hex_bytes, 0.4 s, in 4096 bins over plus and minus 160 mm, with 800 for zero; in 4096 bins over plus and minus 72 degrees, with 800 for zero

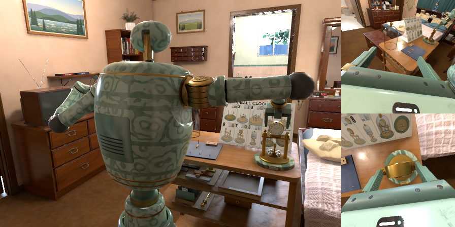R 526 331 1113, 19 89 41, 91 -1 -41, 86. L -337 205 1385, 92 26 29, 27 11 -96, 110. Base. Camera 537, -1 23 97, 100 2 0

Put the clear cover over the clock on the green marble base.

8447574E080080080036E800800800800800800000800800800
